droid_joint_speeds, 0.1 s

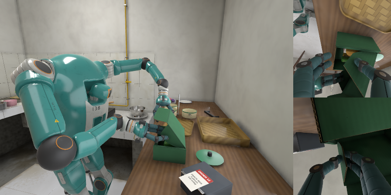R joints 54 37 -76 119 -27 -81 9, 501 -37 117, 96 16 -24, -12 98 16, 0, tips 0 -6 144, 12 9 146, -12 8 146. L joints 91 77 -97 111 -66 34 49, 454 163 120, 13 -55 -82, 98 22 1, 56, tips 0 39 145, 12 -34 147, -12 -33 147. Torso joints 472. Base. Camera 596 -640 436, -28 93 -22, 96 29 0

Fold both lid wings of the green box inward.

[-0.01, 0.00, 0.00, 0.00, 0.00, 0.01, 0.01, 1.00, 0.000, 0.000, 0.000, 0.000, 0.000, 0.000, 0.000, 0.000, 0.000, -0.03, -0.16, 0.32, -0.81, 0.56, 0.90, -1.63, 0.67, 0.000, -0.075, -0.010, 0.000, 0.062, -0.010, 0.000, 0.056, -0.009, 0.001, 0.000, 0.000, 0.00]
